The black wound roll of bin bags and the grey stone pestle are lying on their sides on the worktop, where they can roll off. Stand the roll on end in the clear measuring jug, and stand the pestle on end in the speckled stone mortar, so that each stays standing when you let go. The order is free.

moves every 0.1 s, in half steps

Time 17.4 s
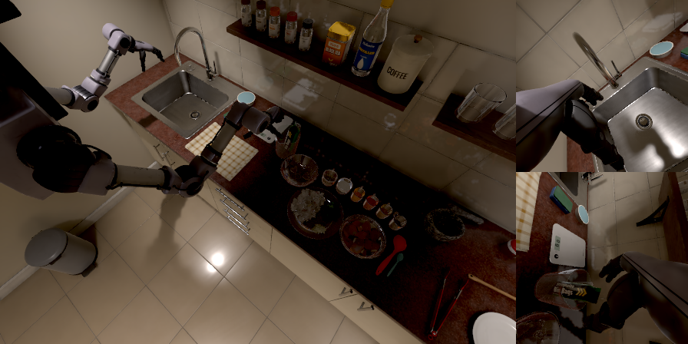C558 R517691423560580507491499600074t515502624i525591626m505591625r489540566l473538559e432682353 L357691540500600500433500426096t515512623i526395624m505394625r484394622l460398603e302679462

R471500465
R486502483
R496500495
hold
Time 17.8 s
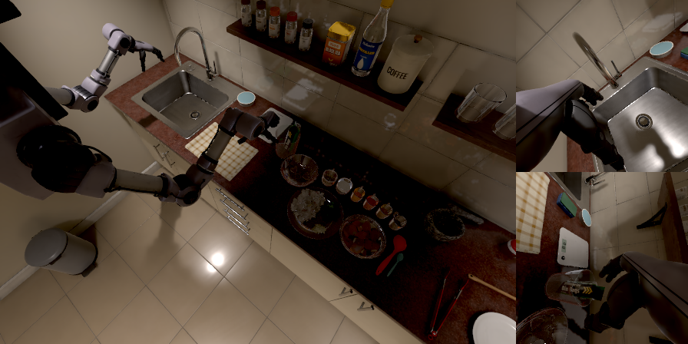C558 R513692418560580507491499600074t515502624i525591626m505591625r489540566l473538559e431685348 L357691540500600500433500426096t515512623i526395624m505394625r484394622l460398603e302679462

hold
B500498500
B502494500
B505487500
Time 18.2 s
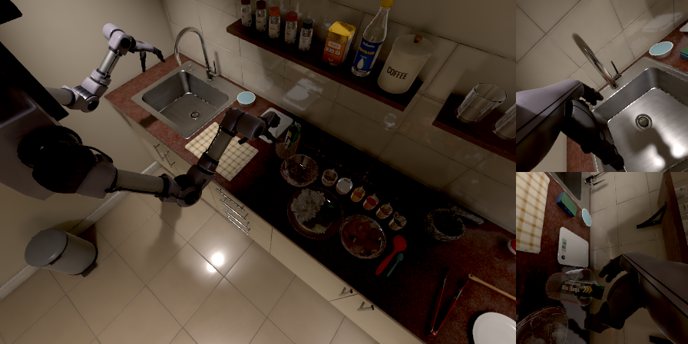C558 R514692418559580506491499600074t515502624i525591626m505591625r489540566l473538559e432685348 L359691539500600500433500426096t515512623i526395624m505394625r484394622l460398603e303679461

B507479500
B510471501
B512465501
R503500500 B514459501
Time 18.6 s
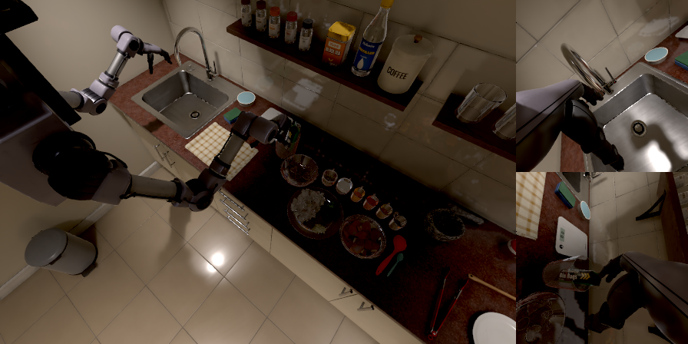C558 R524691414559580507491499600074t515502624i525591626m505591625r489540566l473538559e442685343 L368691535500600500433500426096t515512623i526395624m505394625r484394622l460398603e313679457

B516453500
B518447501
B519444501
B521440501
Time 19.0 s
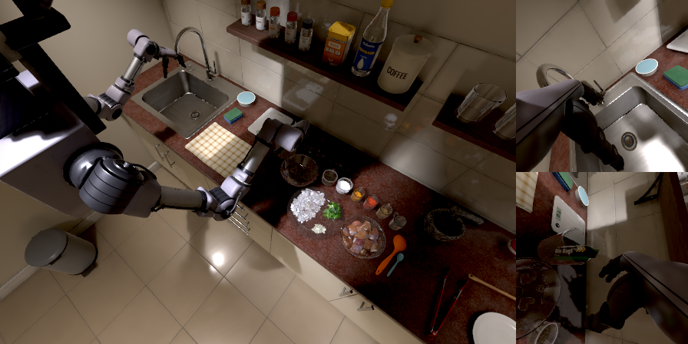C558 R548692404559580507490499600074t515502624i525591626m505591625r489540566l473538559e463685335 L392691525500600500433500426096t515512623i526395624m505394625r484394622l460398603e334679448

B522436501
B523433501
B524431501
B525429501
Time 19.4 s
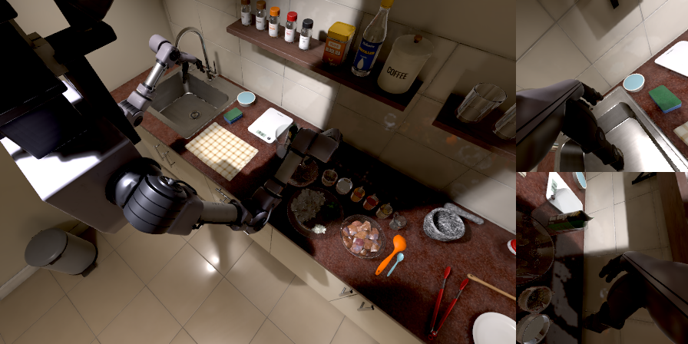C558 R575692393559580507490499599074t515502624i525591626m505591625r489540566l473538559e489685324 L418691513500600500433500426096t515512623i526395624m505394625r484394622l460398603e360679436

B525428501
B524429501
B524430501
B523432501
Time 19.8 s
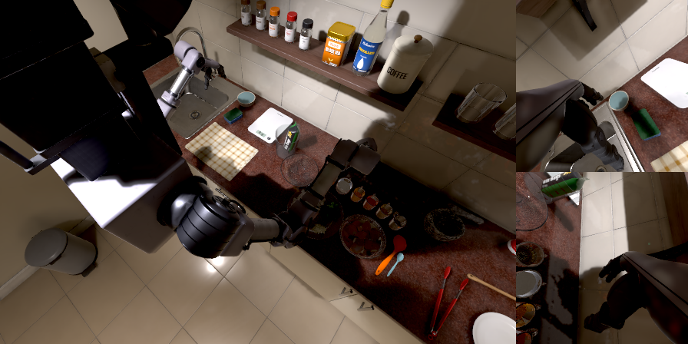C558 R600692382559580507490499599074t515502624i525591626m505591625r489540566l473538559e518685312 L443691502500600500433500426096t515512623i526395624m505394625r484394622l460398603e389679424

B523434501
B522437501
B520441501
B518447500
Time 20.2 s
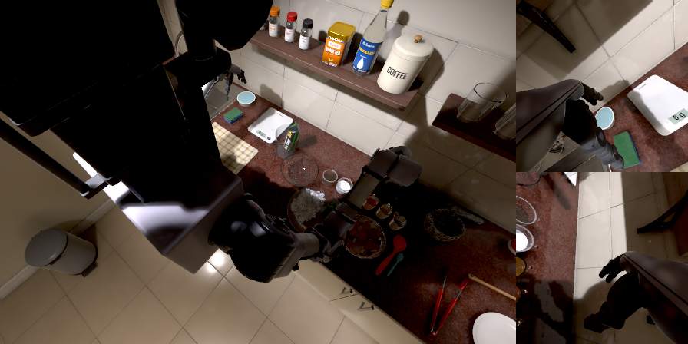C558 R629691371559580507489499599074t515502624i525591626m505591625r489540566l473538559e544685301 L472691491500600500434500425096t515512623i526395624m505394625r484394622l460398603e414679413

B517452500
B515457501
B512463501
B510469501
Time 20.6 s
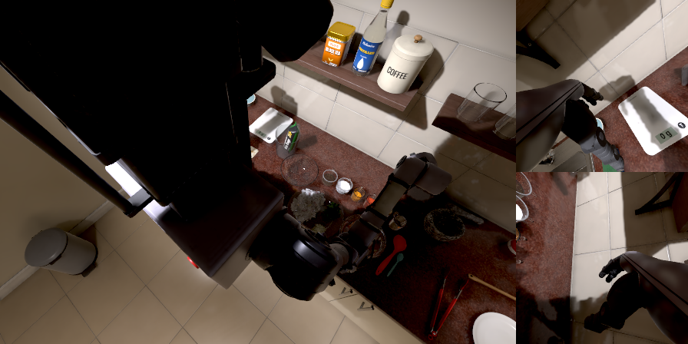C558 R644691365559580507489499599074t515502624i525591626m505591625r489540566l473538559e562685294 L486691484500600500434500425096t515512623i526395624m505394625r484394622l460398603e432679405

B508477500
B506484500
B503491500
B500495501
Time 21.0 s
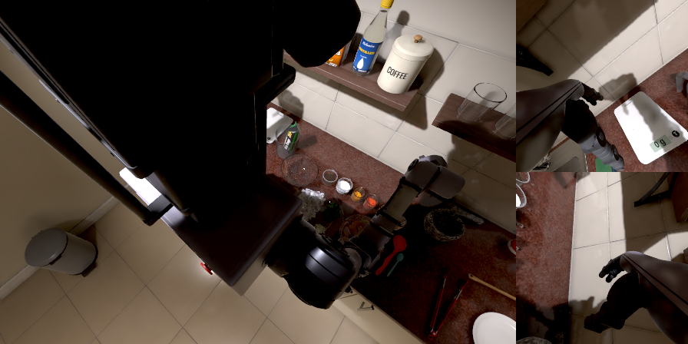C558 R651691362559580507489499599074t515502624i525591626m505591625r489540566l473538559e570685291 L494691481500600500434500425096t515512623i526395624m505394625r484394622l460398603e439679402

B497495505
B493489512
B488482520
B484474527
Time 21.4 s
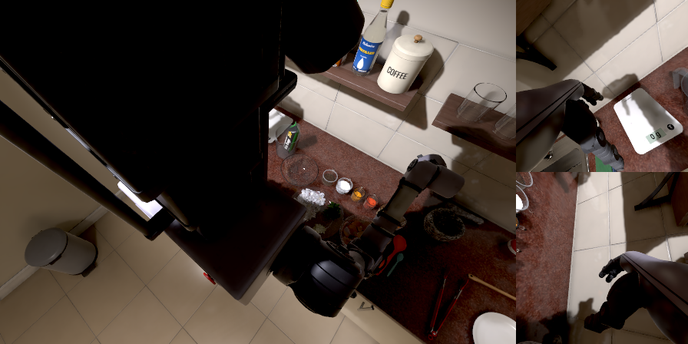C558 R650691363559580510485499599074t515502624i525591626m505591625r489540566l473538559e571685289 L488691476500600500437500422096t515512623i526395624m505394625r484394622l460398603e437679396

B481468533
B478463538
B474457544
B471452550
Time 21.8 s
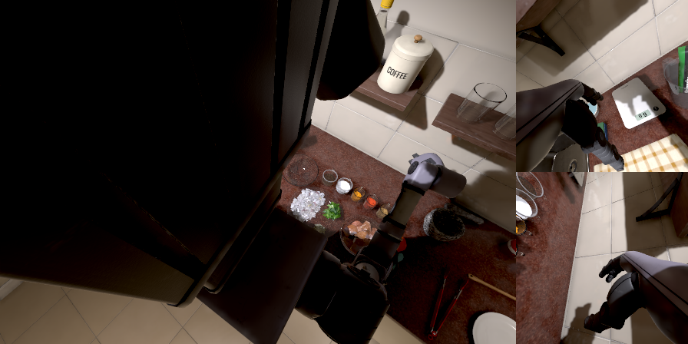C558 R647691365557580516474499597074t515502624i525591626m505591625r489540566l473538559e577685283 L473691458500600500446500416096t515512623i526395624m505394625r484394622l460398603e433679375

B469447555
B468444558
B466441561
B464439564
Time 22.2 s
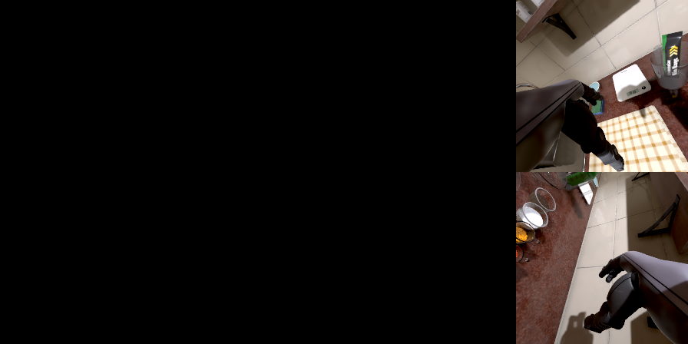C558 R643691368554580526458499591074t515502624i525591626m505591625r489540566l473538559e588685275 L456691430500600500461500408096t515512623i526395624m505394625r484394622l460398603e430679342

B463436566
B462434568
B463435567
B464436566
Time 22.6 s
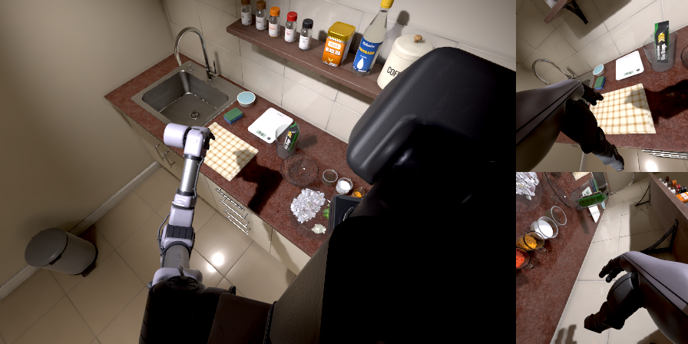C558 R638692370548580536441499581074t515502624i525591626m505591625r489540566l473538559e601685268 L442691394500600500480500402096t515512623i526395624m505394625r484394622l460398603e433679303

B464436566
B465439563
B466441561
B468445557
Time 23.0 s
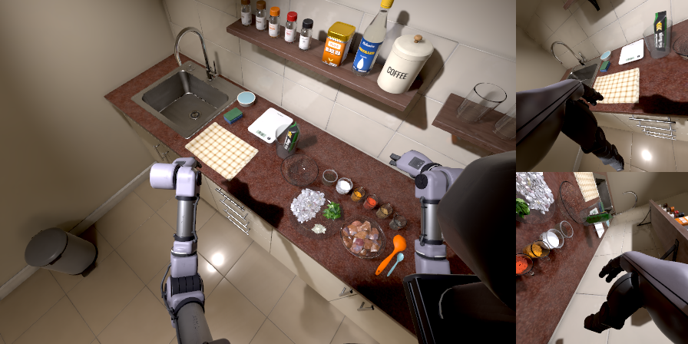C558 R633692371541580543429499570074t515502624i525591626m505591625r489540566l473538559e615685265 L436691364500600500496500400096t515512623i526395624m505394625r484394622l460398603e444679268

B470449553
B473455548
B475459543
B479466536
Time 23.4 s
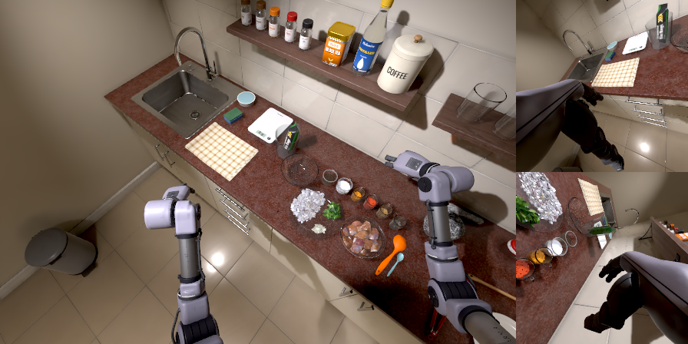C558 R629692371534580549419499558074t515502624i525591626m505591625r489540566l473538559e626685263 L435691333500600500512500401096t515512623i526395624m505394625r484394622l460398603e456679242

B482470531
B486477524
B489484518
B494491510
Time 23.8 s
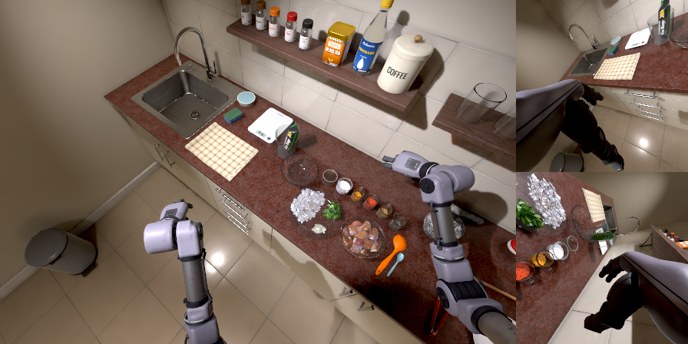C558 R627691371531580551415499553074t515502624i525591626m505591625r489540566l473538559e633685263 L436691320500600500518500402096t515512623i526395624m505394625r484394622l460398603e464679230

hold
hold
hold
hold
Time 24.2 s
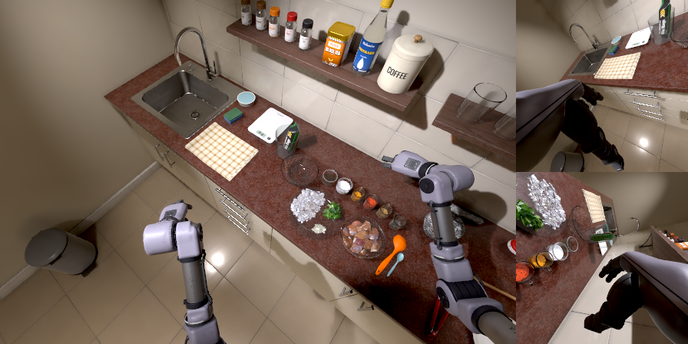C558 R627691372531580551415499552074t515502624i525591626m505591625r489540566l473538559e633685263 L436691320500600500518500402096t515512623i526395624m505394625r484394622l460398603e465679229

hold
hold
R516504494499508506500t500502500i500498500m500498500
R534506488499516511500t500505500i500499500
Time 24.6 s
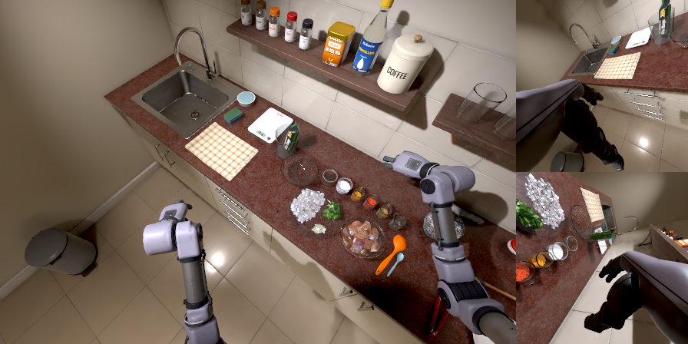C558 R629692371530581550417497556072t515503624i524590626m505590625r489540566l473538559e634685263 L436691320500600500518500402096t515512623i526395624m505394625r484394622l460398603e465679229

R550510482499522514500t500512500i500496500m500495499r500500498l500500499
R557510481498524517500t500502500i500499500m500499500r500500501l500499500
R562512480500528518500t500497500m500501500r500500501
R569514477499532521500l500500501
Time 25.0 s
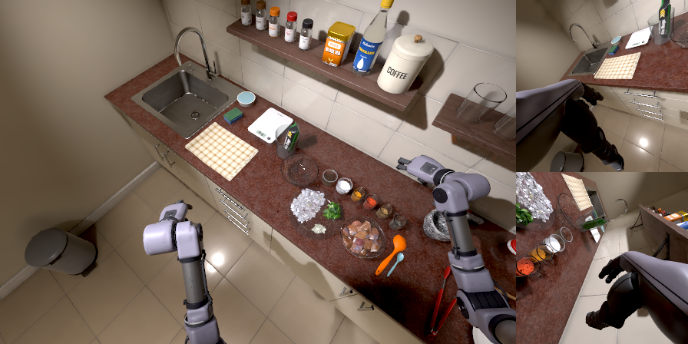C558 R641694366529585544430487570067t515506624i524589626m505589625r489540566l473537559e645686257 L436691320500600500518500402096t515512623i526395624m505394625r484394622l460398603e465679229

R571516476499532521500
R569514477499530521500
R567512478499530521500
R571514476498532523500
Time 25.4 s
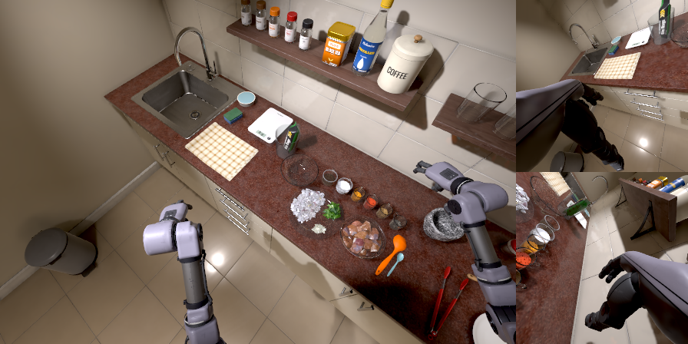C558 R655697361524590537450478584069t515505624i524589626m505589625r489540566l473538560e660684248 L436691320500600500518500402096t515512623i526395624m505394625r484394622l460398603e465679229

R571514476498532523500
R571514476498532520500
R571514476498532520500
R571514476499532521500
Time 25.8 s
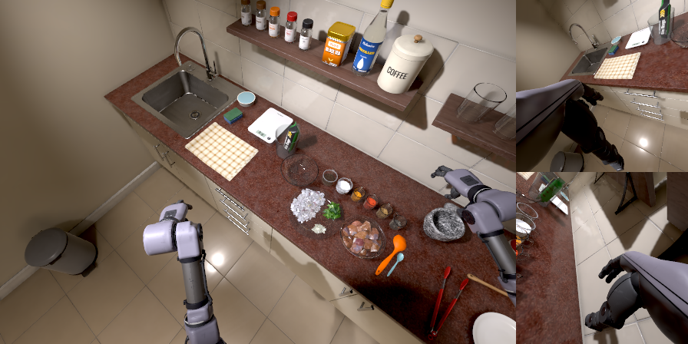C558 R669701356518593531474474593069t515505624i524589626m505589625r489540566l473538560e673679240 L436691320500600500518500402096t515512623i526395624m505394625r484394622l460398603e465679229

R572514477499532521500
R569514477499532521500
R571514476498532523500
R572518474498532523500
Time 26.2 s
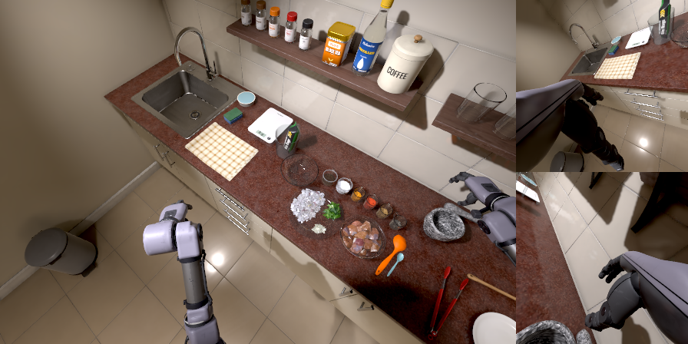C558 R684704350509596527501473596069t515505624i524589626m505589625r489540566l473538560e684670233 L436691320500600500518500402096t515512623i526395624m505394625r484394622l460398603e465679229

R573522476498530520500
R576532473498532520500
R580542471499532521500
R582552471499530521500
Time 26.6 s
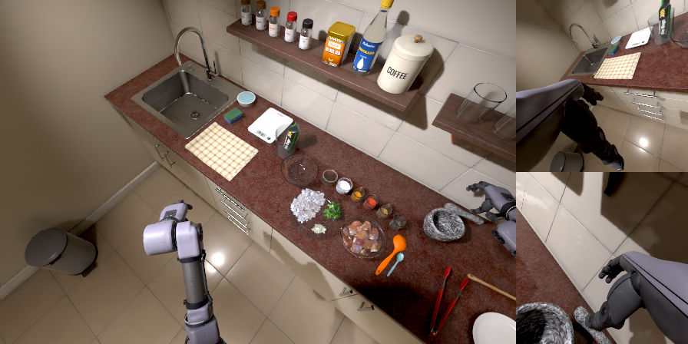C558 R698710345501597525523475594069t515505624i524589626m505589625r489540566l473538560e691663228 L436691320500600500518500402096t515512623i526395624m505394625r484394622l460398603e465679229

R578554472500528518500
R572552474498526517500
R563548476499522514500
R556542480497520513500
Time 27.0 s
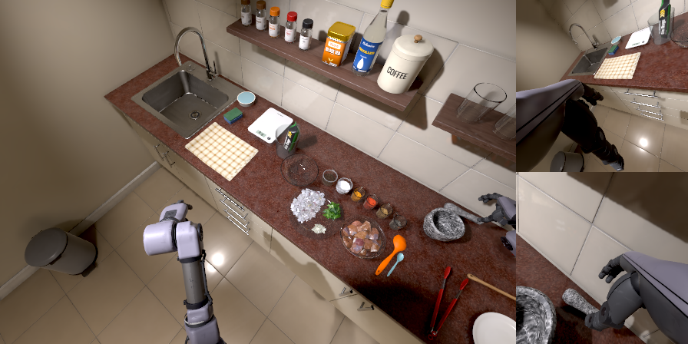C558 R714721339493597525545481587069t515505624i524589626m505589625r489540566l473538560e691663227 L436691320500600500518500402096t515512623i526395624m505394625r484394622l460398603e465679229

R547534485499518511500
R539528488499514508500
R522516492501508504500
R507508496
